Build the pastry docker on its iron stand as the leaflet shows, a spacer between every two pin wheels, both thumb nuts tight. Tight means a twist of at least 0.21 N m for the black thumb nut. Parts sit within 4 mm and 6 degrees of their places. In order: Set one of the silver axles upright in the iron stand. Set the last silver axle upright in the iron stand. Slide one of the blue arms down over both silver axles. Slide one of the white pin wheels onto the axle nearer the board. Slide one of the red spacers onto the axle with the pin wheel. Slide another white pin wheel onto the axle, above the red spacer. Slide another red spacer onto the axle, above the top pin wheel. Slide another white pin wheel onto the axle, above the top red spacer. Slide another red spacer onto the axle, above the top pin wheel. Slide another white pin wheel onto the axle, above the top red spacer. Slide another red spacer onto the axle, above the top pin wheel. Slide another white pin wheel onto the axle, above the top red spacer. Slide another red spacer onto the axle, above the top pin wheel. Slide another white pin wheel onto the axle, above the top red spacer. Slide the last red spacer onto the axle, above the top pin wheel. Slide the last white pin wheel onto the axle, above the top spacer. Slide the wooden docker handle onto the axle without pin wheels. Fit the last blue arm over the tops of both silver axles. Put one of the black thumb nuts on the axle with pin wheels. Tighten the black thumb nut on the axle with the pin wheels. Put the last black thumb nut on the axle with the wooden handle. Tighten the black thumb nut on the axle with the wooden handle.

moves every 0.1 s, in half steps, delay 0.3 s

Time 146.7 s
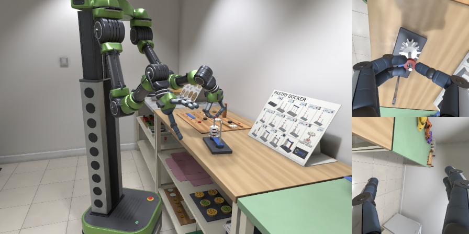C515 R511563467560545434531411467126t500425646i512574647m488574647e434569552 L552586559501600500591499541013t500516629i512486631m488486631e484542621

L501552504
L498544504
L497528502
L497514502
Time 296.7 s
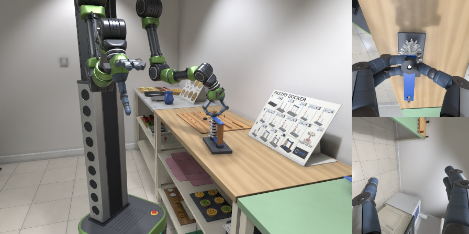C515 R470526418541545421521411460126t500425646i512574647m488574647e419532520 L552583559498600501597502477020t500519629i512483631m488481631e475533624

L498496501497508500500
hold
hold
hold
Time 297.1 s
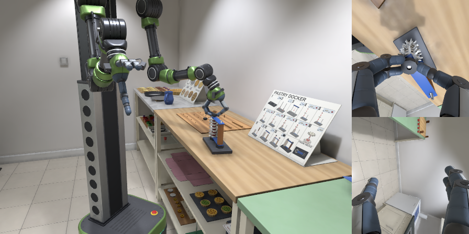C515 R470526418541545421521411460126t500425646i512574647m488574647e419532520 L552583559500600501588500452020t500519629i512483631m488481631e473533627

L500496503500496500500t500496498i500503498m500504498
L500496503500484500500t500500501i500501500m500501500
L498498501500446500500t500501500i500498500m500499500
L497498502500406500500t500502499i500497500m500497500
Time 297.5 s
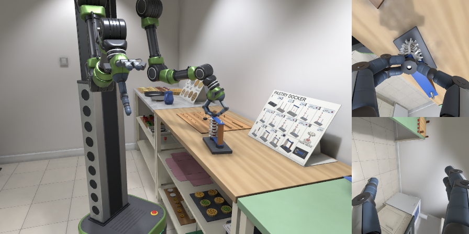C515 R470526418541545421521411460126t500425646i512574647m488574647e419532520 L552582559500600500588500453021t500519629i512482631m488480631e473533627

L498498501500374500500t500503499i500496500m500496500
L498498501500358500500
L501498502500352497500m500499500
L501498502502350499500
